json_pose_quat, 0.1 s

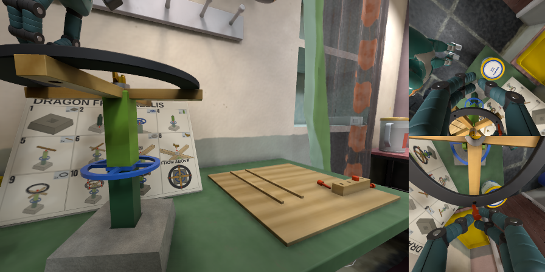R 531 -25 338, 11 34 -93, -85 53 9, 3, tips 0 -13 145, 12 11 147, -12 2 145. L 386 154 373, 0 0 -100, 96 27 0, 3, tips 0 11 145, 12 -9 146, -12 -9 146. Base. Head -40 6. Camera 178 -59 229, 76 -64 -10, -64 -76 0
{"right": {"position": [0.531, -0.025, 0.338], "rotation": [0.131, -0.470, 0.864, 0.126], "gripper": 0.003, "thumb": [0.000, -0.013, 0.145], "index": [0.012, 0.011, 0.147], "middle": [-0.012, 0.002, 0.145]}, "left": {"position": [0.386, 0.154, 0.373], "rotation": [0.001, 0.602, 0.798, -0.002], "gripper": 0.003, "thumb": [0.000, 0.011, 0.145], "index": [0.012, -0.009, 0.146], "middle": [-0.012, -0.009, 0.146]}, "base": [0.000, 0.000, 0.000], "head": [-0.700, 0.105]}

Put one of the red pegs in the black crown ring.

{"right": {"position": [0.530, -0.025, 0.337], "rotation": [0.122, -0.468, 0.865, 0.136], "gripper": 0.000, "thumb": [0.000, -0.008, 0.143], "index": [0.012, 0.001, 0.143]}, "left": {"middle": [-0.012, -0.010, 0.146]}}
